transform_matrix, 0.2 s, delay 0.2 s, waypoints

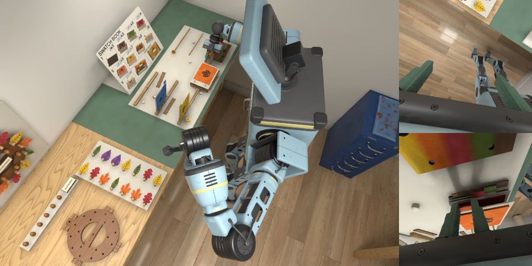R 317 -504 856, 14 51 -85, -96 26 0, 21. L 283 320 1229, 0 0 -100, 0 -100 0, 110. Base. Camera 260 647 2120, 2 -46 -89, -98 -16 6
right matrix: -0.223 -0.965 0.140 0.317 -0.819 0.264 0.510 -0.504 -0.529 -0.001 -0.849 0.856; gripper: 0.021
left matrix: 1.000 0.000 -0.005 0.283 0.000 -1.000 -0.002 0.320 -0.005 0.002 -1.000 1.229; gripper: 0.110
base: 0.000 0.000 0.000

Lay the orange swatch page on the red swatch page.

right matrix: -0.226 -0.964 0.142 0.316 -0.813 0.267 0.518 -0.503 -0.537 0.001 -0.844 0.845; gripper: 0.000
left matrix: 1.000 0.000 0.001 0.282 0.000 -1.000 0.002 0.320 0.001 -0.002 -1.000 1.228
